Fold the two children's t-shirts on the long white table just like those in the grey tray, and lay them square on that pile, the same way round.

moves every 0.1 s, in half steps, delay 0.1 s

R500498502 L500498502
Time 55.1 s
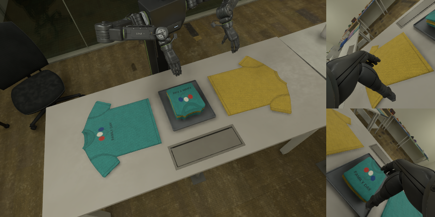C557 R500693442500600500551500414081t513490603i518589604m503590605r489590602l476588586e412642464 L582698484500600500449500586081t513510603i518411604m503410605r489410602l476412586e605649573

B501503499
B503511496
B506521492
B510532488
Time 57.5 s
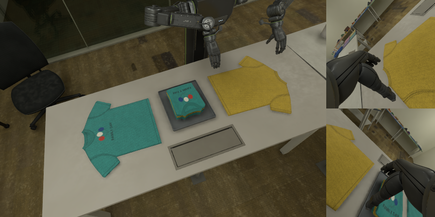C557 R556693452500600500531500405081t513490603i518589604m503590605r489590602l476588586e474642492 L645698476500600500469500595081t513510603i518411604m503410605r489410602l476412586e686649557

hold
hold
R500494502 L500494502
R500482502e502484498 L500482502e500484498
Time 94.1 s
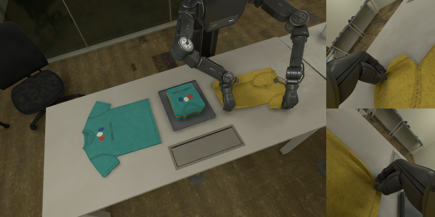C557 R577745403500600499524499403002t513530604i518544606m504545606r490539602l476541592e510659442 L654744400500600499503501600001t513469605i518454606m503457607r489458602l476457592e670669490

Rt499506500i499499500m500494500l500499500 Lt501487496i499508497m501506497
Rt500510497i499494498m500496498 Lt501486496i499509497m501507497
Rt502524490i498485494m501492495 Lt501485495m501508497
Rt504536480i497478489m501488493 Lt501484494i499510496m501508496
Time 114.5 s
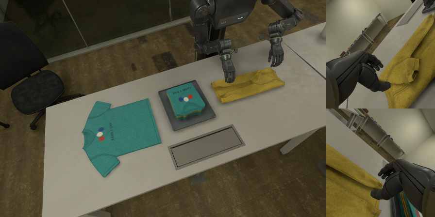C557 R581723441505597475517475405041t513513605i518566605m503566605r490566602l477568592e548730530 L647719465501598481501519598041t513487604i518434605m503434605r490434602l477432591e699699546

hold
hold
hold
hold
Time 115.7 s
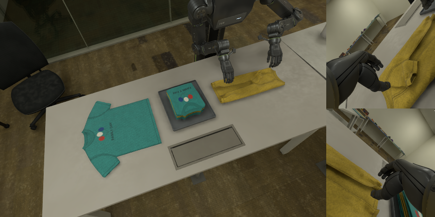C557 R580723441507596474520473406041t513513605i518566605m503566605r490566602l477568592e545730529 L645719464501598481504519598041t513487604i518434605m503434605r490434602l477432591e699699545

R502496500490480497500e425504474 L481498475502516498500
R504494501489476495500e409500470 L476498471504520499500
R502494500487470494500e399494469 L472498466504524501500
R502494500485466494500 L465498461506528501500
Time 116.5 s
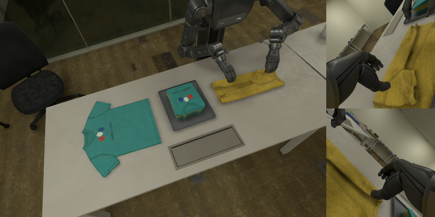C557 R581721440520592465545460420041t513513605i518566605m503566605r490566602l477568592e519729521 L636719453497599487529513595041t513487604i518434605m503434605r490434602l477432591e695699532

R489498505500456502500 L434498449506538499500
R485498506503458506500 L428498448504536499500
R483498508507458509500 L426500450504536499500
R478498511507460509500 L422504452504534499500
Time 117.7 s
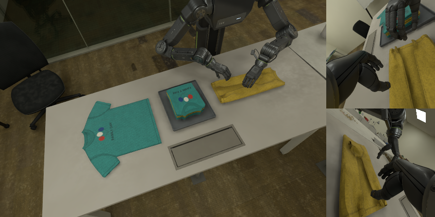C557 R572721445528595487587469463041t513513605i518566605m503566605r490566602l477568592e483706503 L603722431497600497573505568041t513487604i518434605m503434605r490434602l477432591e672696500

R485500510504486502500 L467502488500510500500
R487498508502488502500 L473502490500510500500e480488479
R489498507502490502500 L479502493e486484480
L486500496500504500500
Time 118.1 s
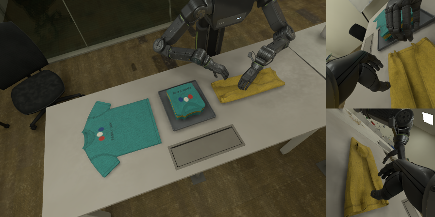C557 R569722447527596491591471470041t513513605i518566605m503566605r490566602l477568592e480702502 L597723428497600497577504563041t513487604i518434605m503434605r490434602l477432591e667695496

R498500504
hold
hold
hold
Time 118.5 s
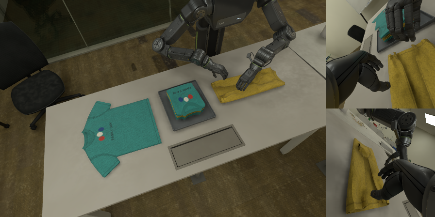C557 R568722447527596492592472472041t513513605i518566605m503566605r490566602l477568592e479701502 L595723427497600498578504562041t513487604i518434605m503434605r490434602l477432591e666693494

hold
L502500502
L504500502
R501498504
hold
hold
R502500502
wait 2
R500500502500498502500 L494498499500502500500
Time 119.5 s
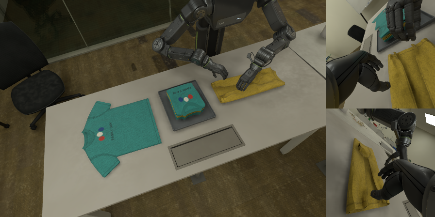C557 R568722447527596492592472472041t513513605i518566605m503566605r490566602l477568592e479701502 L596723427497600498578504562041t513487604i518434605m503434605r490434602l477432591e666694495

R498500504499496504500 L486498498
R495502505501494506500 L476500495500504498500
R493504505501492508500 L471500492500504498500
R491508507503490510500 L461502489500506498500
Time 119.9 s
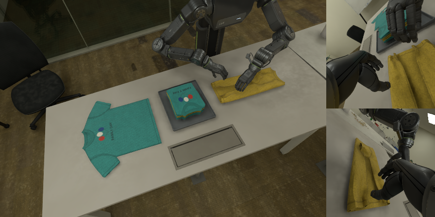C557 R567722448525597493593474474041t513513605i518566605m503566605r490566602l477568592e478700501 L593723426498600498579503561041t513487604i518434605m503434605r490434602l477432591e665693494

R489514507502486512500 L451506488500506500500
R487520508502484514500 L443512485500508500500
R487526508502480518500 L438516484500510498500
R487532508503480521500 L436522484502512498500
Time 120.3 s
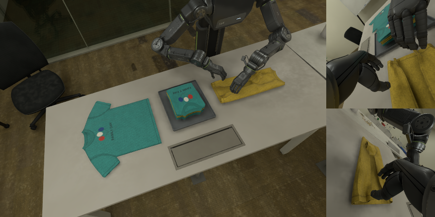C557 R565725448518598495596481481041t513513605i518566605m503566605r490566602l477568592e478698499 L585725424498600499582502558041t513487604i518434605m503434605r490434602l477432591e658692490

R489536509503478521500 L438528484502512498500e437482476
R491538507503480521500 L445532487500512498500e445476477
R493540505502482518500 L453534488500512498500e452472480
R498540504502486514500 L463538491e460476485
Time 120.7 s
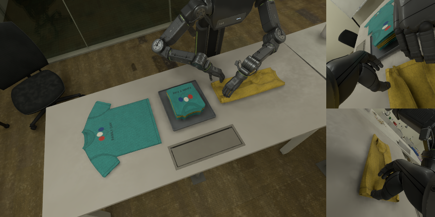C557 R563731449507600499599492492041t513513605i518566605m503566605r490566602l477568592e479698495 L575729421500600500585500552041t513487604i518434605m503434605r490434602l477432591e648690486

R499540504501490510500 L470540494e465482487
R499536504501492508500 L480542495e475488493
R499530504 L488540498e481490493
R499522504499496504500 L492532499e484492496
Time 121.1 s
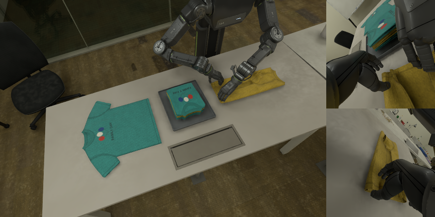C557 R562738450501600500600499498041t513513605i518566605m503566605r490566602l477568592e481699494 L571736419500600501587500550041t513487604i518434605m503434605r490434602l477432591e642687484

R500518502 L494526501e486494496
R502510502500498502500
L500506502
R502500502
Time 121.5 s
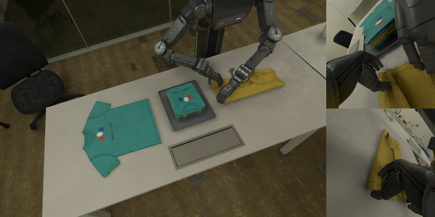C557 R562741450500600500600500500041t513513605i518566605m503566605r490566602l477568592e482700494 L569741419500600500587500550041t513487604i518434605m503434605r490434602l477432591e640686483

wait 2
R500502502 L502502502
R502508502 L502510502
R502514502 L500514502
R502516502 L500518502
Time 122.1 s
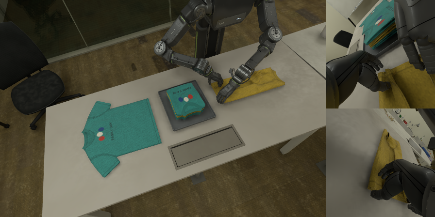C557 R562741450500600500600500500041t513513605i518566605m503566605r490566602l477568592e482701494 L570741419500600500587500550041t513487604i518434605m503434605r490434602l477432591e640686484

R500516502 L499516504
R500514502 L501514504
R500512502 L501512504
R502508502 L502510502
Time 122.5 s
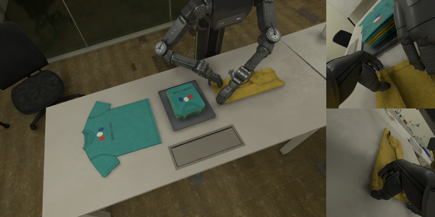C557 R562744450500600500600500500041t513513605i518566605m503566605r490566602l477568592e482702494 L569744419500600500587500550041t512487604i518434605m503434605r490434602l477432591e638687484

hold
R500504502 L502506500
L502504500t502500500
hold
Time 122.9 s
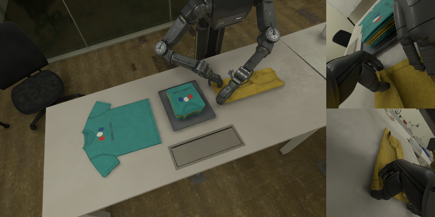C557 R562744450500600500600500500040t513513605i517565605m503566605r490566602l477568592e482702495 L569744419500600500587499550041t511487604i518434605m503434605r490434602l477432591e638687484

Rm500501501
hold
Lt502499501
Rm500501501
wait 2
R502504502500500500500t500505500i500495500m500495500r500495500l500495500 L503504504t501495500i500505500m500505500r500505500l500506500
R504504502501500496500 L505504505t500495500
R506504501501500494500t500505500i500495500m500495500r500495500l500495500 L509504507t500495500i500505500m500505500r500505500l500506500
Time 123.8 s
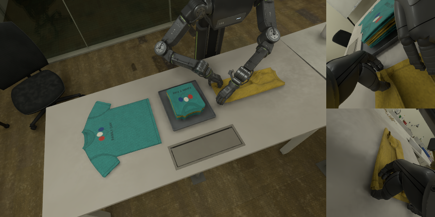C557 R563744450501600500600499500037t513515605i517564605m503564605r490564602l477566592e482702495 L569744419500600500587499550038t512487605i518437605m503436605r490436602l477435592e638687484

R508504501501500494500t500505500i500495500m500495500r500495500l500495500 L509504507t500495500i500505500m500505500r500505500l500506500
R508504501501500494500i500495500r500495500l500495500 L509504507t501495500i500505500m500505500r500505500l500505500
R510502501t500505500i500495500m500496500r500495500l500495500 L509504507t501495500i500505500m500505500r500505500l500505500
R510502501t500505500i500495500m500496501r500495500l500495500 L509504507t501495500i500505500m500505500r500505500l500505500
